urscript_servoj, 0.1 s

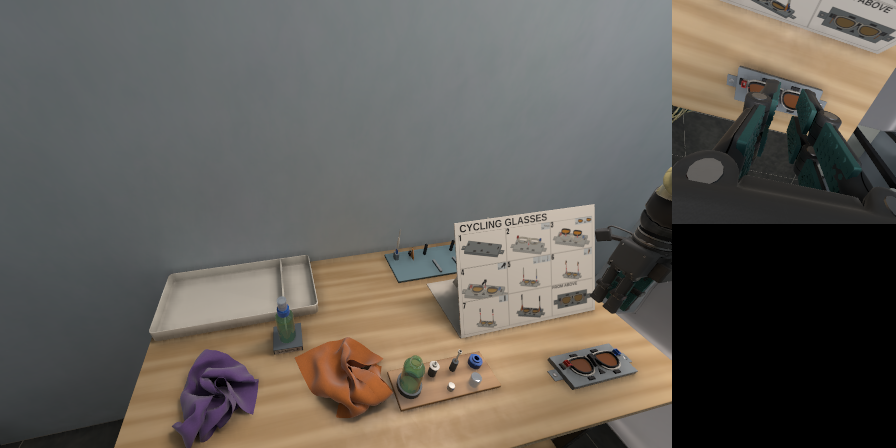R joints 147 8 -33 111 16 -39 -62, 595 -548 187, -4 -1 -100, 29 -96 0, 20. Torso joints 613. Base. Camera 137 8 678, 81 7 -59, 9 -100 0
servoj([2.5622, 0.1349, -0.5845, 1.9402, 0.2839, -0.6870, -1.0866])
rq_move(210)
set_torso([0.613])
set_base([0.000, 0.000, 0.0000])

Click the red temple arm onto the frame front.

servoj([2.5960, 0.0923, -0.5888, 1.8867, 0.2776, -0.7897, -1.0550])
set_base([0.000, 0.000, -0.0001])
